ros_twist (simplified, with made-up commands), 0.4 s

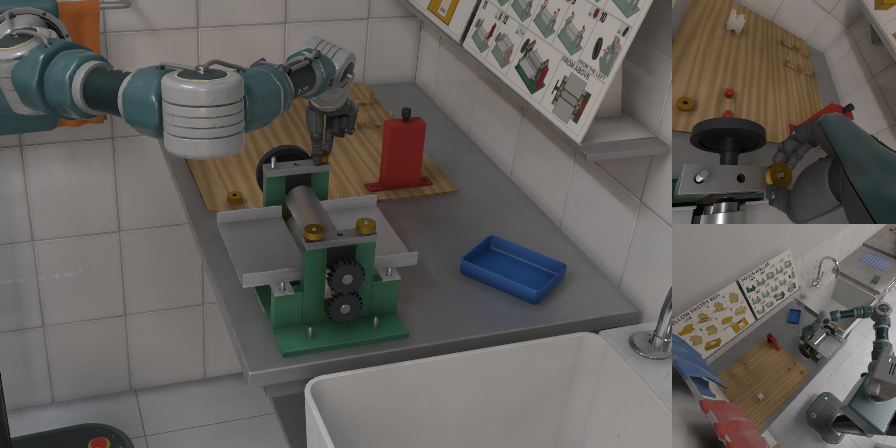R 504 -148 1029, -1 0 -100, 50 87 -1, 21, tips 16 29 124, 23 64 125, 6 65 124, -10 43 56, -22 41 51. Base. Camera -12 -1479 1739, 33 79 -51, 93 -35 6

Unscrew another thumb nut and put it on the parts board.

twist: {linear: {x: 0.000, y: 0.001, z: 0.002}, angular: {x: 0.01, y: 0.00, z: 1.83}}
gripper: {position: 0.006}
thumb: {thumb_x: 0.000, thumb_y: 0.000, thumb_z: 0.000}
index: {index_x: 0.000, index_y: 0.000, index_z: 0.000}
middle: {middle_x: 0.000, middle_y: 0.000, middle_z: 0.000}
ring: {ring_x: 0.000, ring_y: 0.000, ring_z: 0.000}
little: {little_x: 0.000, little_y: 0.000, little_z: 0.000}
cmd_vel: {linear: {x: 0.000, y: 0.000}, angular: {z: 0.000}}
